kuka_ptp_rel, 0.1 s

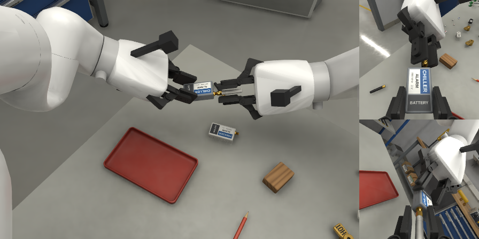R joints 21 28 9 113 104 61 168, 510 120 1024, 0 98 -18, 65 13 74, 19. L joints -38 14 30 123 57 71 -131, 519 214 1029, 0 -86 -50, -100 0 0, 34. Camera 101 216 1559, 54 1 -84, 0 -100 -1

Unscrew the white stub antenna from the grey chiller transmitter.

R: PTP_REL {A1 -0.08, A2 0.03, A3 0.07, A4 0.14, A5 0.32, A6 0.14, A7 0.07}
L: GRIP(0.0)
